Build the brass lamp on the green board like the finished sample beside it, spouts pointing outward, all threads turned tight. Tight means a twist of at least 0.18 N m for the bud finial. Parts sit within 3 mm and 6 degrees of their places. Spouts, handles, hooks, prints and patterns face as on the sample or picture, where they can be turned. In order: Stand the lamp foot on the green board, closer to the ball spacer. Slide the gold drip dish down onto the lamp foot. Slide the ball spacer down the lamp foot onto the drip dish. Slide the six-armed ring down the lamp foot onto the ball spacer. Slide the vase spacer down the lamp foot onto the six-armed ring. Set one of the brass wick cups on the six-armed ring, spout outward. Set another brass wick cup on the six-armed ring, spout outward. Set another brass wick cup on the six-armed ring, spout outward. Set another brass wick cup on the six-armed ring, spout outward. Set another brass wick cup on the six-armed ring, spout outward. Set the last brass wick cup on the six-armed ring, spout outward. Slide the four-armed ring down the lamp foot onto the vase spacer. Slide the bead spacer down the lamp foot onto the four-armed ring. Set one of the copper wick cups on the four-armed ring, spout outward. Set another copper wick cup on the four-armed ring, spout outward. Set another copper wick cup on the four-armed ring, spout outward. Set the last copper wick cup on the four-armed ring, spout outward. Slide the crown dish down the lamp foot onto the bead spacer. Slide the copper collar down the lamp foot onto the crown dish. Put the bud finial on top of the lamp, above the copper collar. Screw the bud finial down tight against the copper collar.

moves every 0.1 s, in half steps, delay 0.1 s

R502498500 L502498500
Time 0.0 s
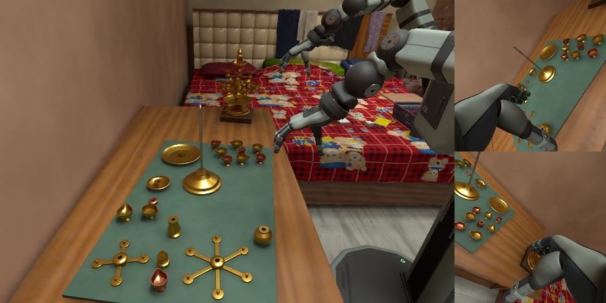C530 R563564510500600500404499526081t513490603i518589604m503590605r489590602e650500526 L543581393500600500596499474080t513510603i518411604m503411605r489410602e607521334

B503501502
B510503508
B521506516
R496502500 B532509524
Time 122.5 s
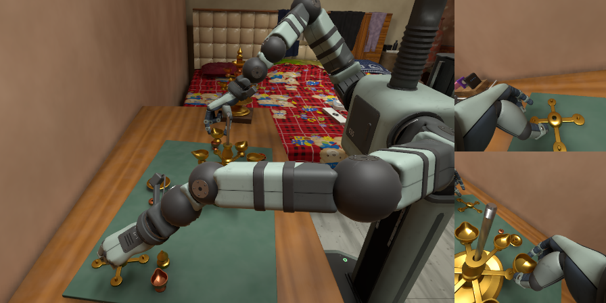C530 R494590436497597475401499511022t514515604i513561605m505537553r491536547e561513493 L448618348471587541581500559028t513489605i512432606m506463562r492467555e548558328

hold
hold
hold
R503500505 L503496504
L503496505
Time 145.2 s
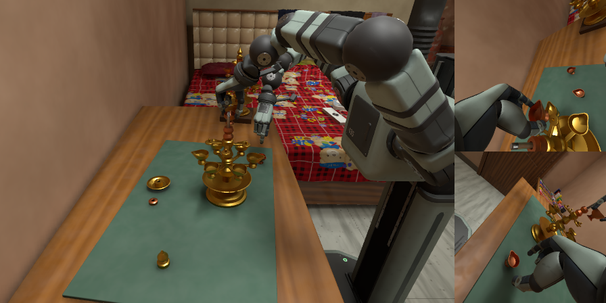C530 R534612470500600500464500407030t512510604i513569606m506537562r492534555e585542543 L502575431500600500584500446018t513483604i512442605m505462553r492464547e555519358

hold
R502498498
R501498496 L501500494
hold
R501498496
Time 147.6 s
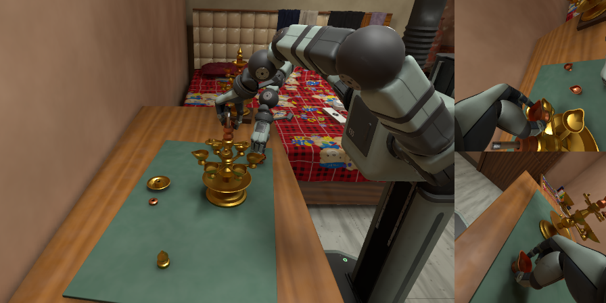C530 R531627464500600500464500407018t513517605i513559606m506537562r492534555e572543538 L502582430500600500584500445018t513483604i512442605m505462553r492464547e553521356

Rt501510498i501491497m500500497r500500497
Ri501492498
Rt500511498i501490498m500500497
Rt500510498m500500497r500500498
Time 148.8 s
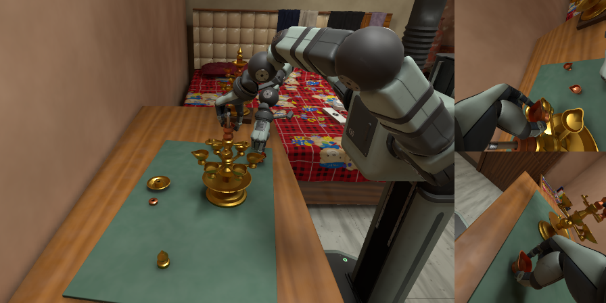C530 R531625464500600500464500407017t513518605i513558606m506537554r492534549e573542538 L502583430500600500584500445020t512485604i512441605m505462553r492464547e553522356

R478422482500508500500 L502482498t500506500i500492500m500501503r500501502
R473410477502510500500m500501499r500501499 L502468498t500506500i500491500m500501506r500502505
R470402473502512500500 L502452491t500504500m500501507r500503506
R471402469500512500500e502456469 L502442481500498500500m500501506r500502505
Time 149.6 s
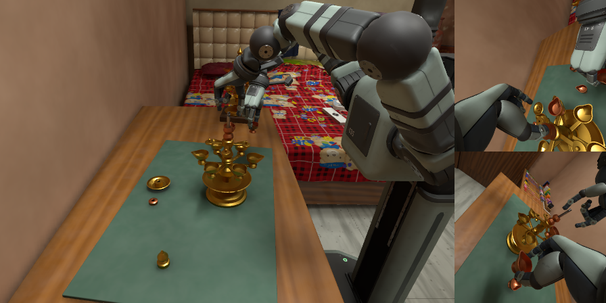C530 R521590454500600501450501413017t513518605i513558606m506538552r492536547e576523527 L501568422501600500585499447031t512491604i512431605m505464561r492466554e559516352

R489418427500520500500 L506498395500494500500
R493424422500522500500 L508520396
R492432420500524502500 L509534400500498500500
R489438416500524502500 L509540402
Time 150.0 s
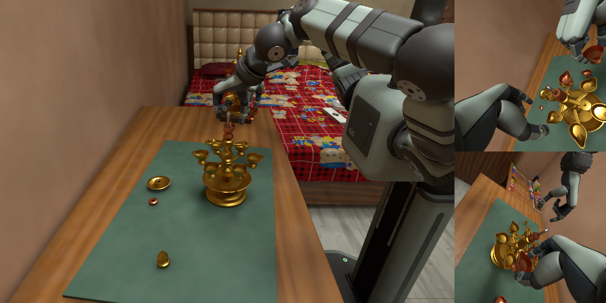C530 R518572438501600501438501421017t512518605i513558606m506538552r492536547e576512513 L502567401501600500587500450031t512491604i512431605m505464562r492466555e565520336

R478450413500526500500 L508546407
R468464413500530500500 L506548407500504502500
R456490421500530500500 L505546413500506500500
R447514431500530500500 L505542424500508500500e523550451
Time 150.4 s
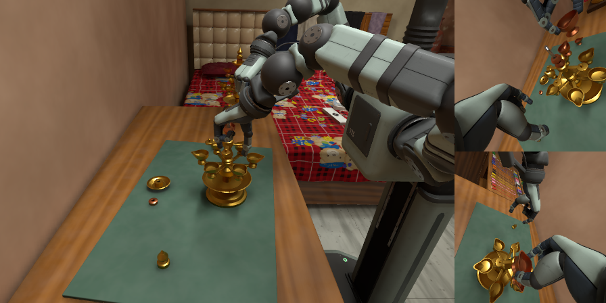C530 R513562418501600501422501437017t513518605i513558606m506538552r492536547e572504488 L504578378500600501586500449031t512491604i512431605m505464562r492466555e574531317

R444536444500528500500 L505532444498506500500e517540464
R451548457500522500500 L503520465498504500500
R468546474498516502500 L503510485
R486536491498508502500
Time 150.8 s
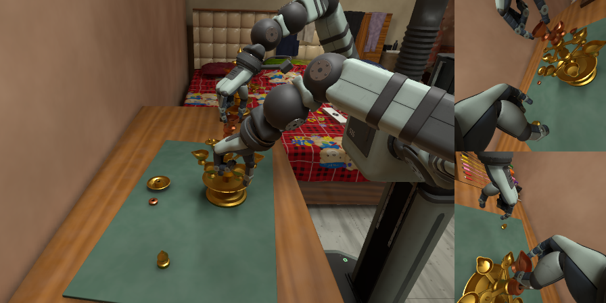C530 R502570406502600501412502452017t513518605i513558606m506538552r492536547e565508472 L504584367500600500584500445031t512491604i512431605m505464562r492466555e577537311

R498520498
hold
hold
L502498500
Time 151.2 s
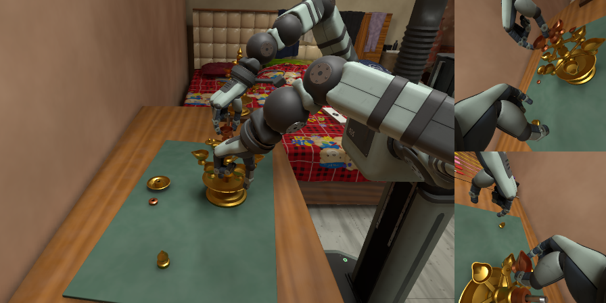C530 R500574405501600501411501454017t513518605i513558606m506538552r492536547e563509471 L504584367500600500584500445031t512491604i512431605m505464562r492466555e577537311

hold
hold
R503498505 L503498504
R504498507 L501498506
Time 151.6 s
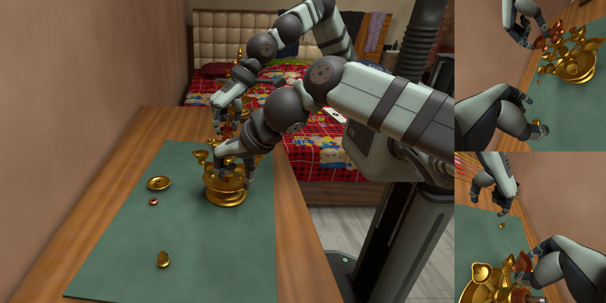C530 R500574405501600501411501454017t513518605i513558606m506538552r492536547e563509471 L504584366500600500584500445031t512491604i512431605m505464562r492466555e577537311

hold
L503498504
hold
hold
hold
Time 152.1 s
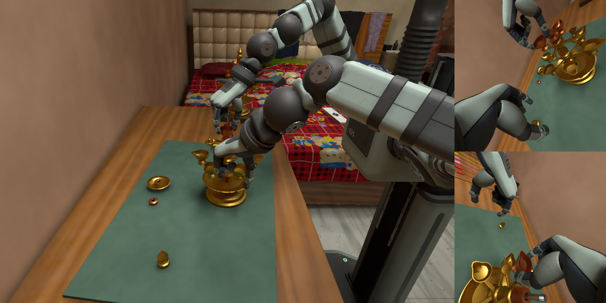C530 R500574405501600501411501454017t513518605i513558606m506538552r492536547e564509472 L504584367500600500584500445031t512491604i512431605m505464562r492466555e577537311

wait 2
R502512502500504500500
R500526502500508500500e485512495
R500530502
R500526502
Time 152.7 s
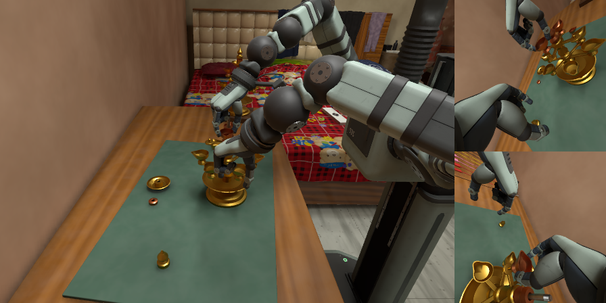C530 R500577405501600501410502457017t513518605i513558606m506538552r492536547e562510471 L504584367500600500584500445031t512491604i512431605m505464562r492466555e577537311

R502520502498502500500
R502516502
R502506502
hold
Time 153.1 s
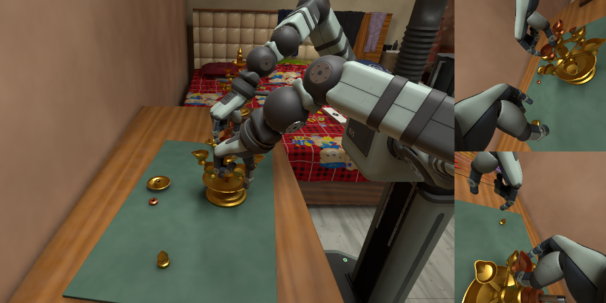C530 R500581405501600500409501458017t513518605i513558606m506538552r492536547e560511471 L504584367500600500584500445031t512491604i512431605m505464562r492466555e577537312

hold
R502502502
R503506504t500507499i501492499
Rt500502500i500497500
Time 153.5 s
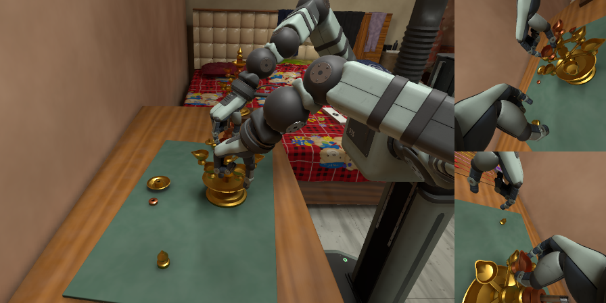C530 R500582405501600500409501458017t512518605i513558606m506538552r492536547e560512471 L504584367500600500584500445031t512491604i512431605m505464562r492466555e577537312

Rt500499500i500501500
R502498502
Rt500499500
Ri500501500
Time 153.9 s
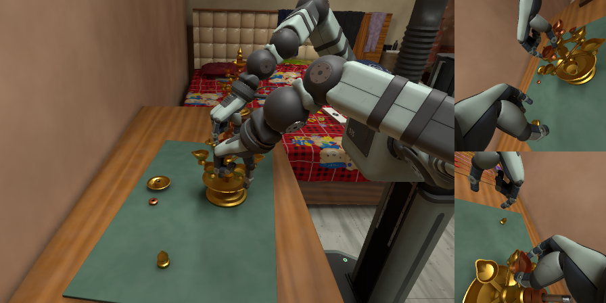C530 R500582405501600500409501458020t512516605i512560606m506538552r492536547e560512471 L504584367500600500584500445031t512491604i512431605m505464562r492466555e577537312

R502496502t500497500i500503500
R502482502t500494500i500508500m500499503r500499502
R503466504t500492500i500509500m500498506r500499504
R504450509500498500500t500495500m500499507r500499504
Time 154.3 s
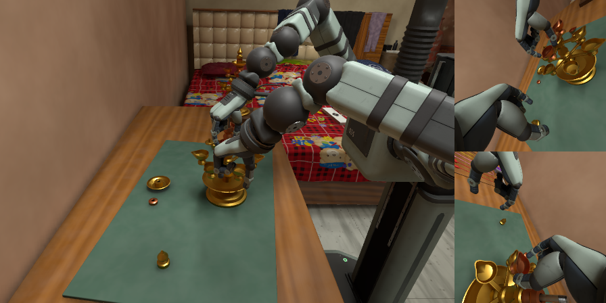C530 R500579405501600500409501458028t512511605i512566606m506537555r492535549e561511472 L504584367500600500584500445031t512491604i512431605m505464562r492466555e577537312

R505438517500492500500m500499506r500499505
R509428537500484500500m500500504r500499504
R514424558500478500500m500500503r500499504
R517428574500472500500
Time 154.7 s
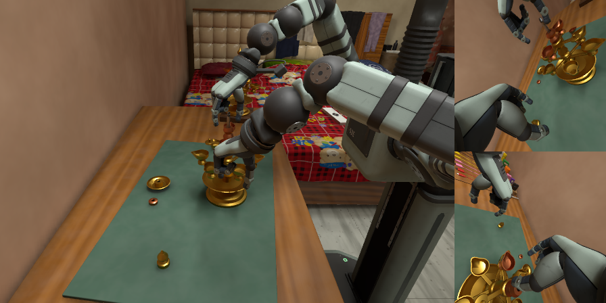C530 R502565412501600500414501448031t512509605i512569606m506536561r492534554e567506480 L504584367500600500584500445031t512491604i512431605m505464562r492466555e577537312

R516442580500466502500
R513470583500464500500
R507496586500462500500t500501500
R503522587500462500500
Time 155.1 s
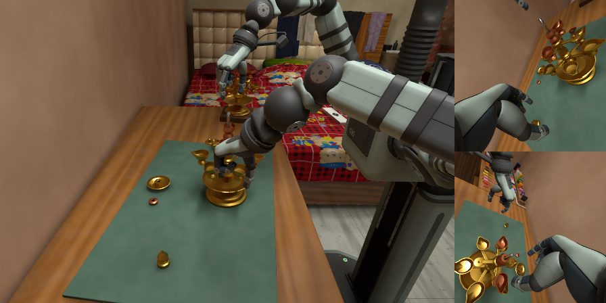C530 R504558429500600501430501428031t512509605i512569606m506536562r492533555e572507497 L504584367500600500584500445031t512491604i512431605m505464562r492466555e577537311

R501538587500462500500e493536577
R499552588500462500500
R497560586500462500500
R494564585500462500500
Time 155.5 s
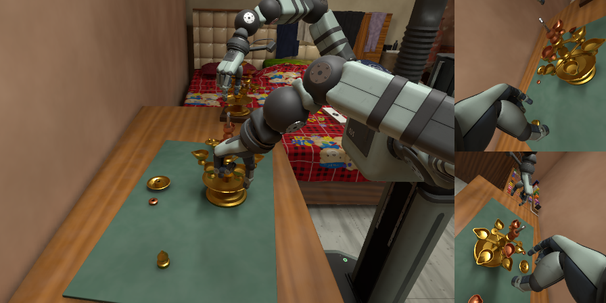C530 R503566446500600501450500413031t512510605i512569606m506536562r492533555e571513509 L504584367500600500584500445031t512491604i512431605m505464562r492466555e577537311

R490564584500462500500
R486566582500462500500
R484568583500460500500
R480568582500460500500
